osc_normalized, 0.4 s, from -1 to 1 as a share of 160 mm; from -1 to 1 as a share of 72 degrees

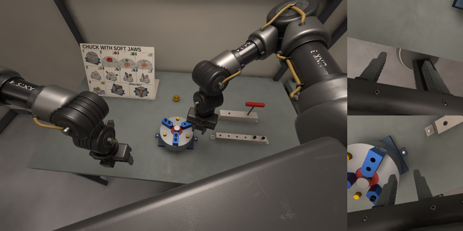R 375 -216 955, 0 0 -100, -60 -80 0, 32. L 332 121 973, 0 0 -100, -38 -92 0, 69. Base. Head -17 56. Camera 119 -21 1511, 54 -17 -83, -30 -96 0

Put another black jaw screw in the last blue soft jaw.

[-0.170, -0.631, -0.078, 0.004, -0.002, -0.222, 0.41, 0.000, 0.000, 0.000, 0.000, 0.000, 0.000, -0.26, 0.000, 0.000, 0.000, 0.000, 0.000]
